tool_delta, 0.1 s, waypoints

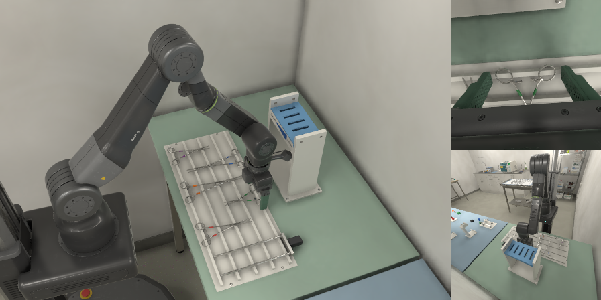R 85 1120 907, 0 100 0, 34 0 -94, 97. Base. Camera 1142, -1 72 70, 100 1 0

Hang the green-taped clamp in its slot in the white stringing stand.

R500500500500500500497
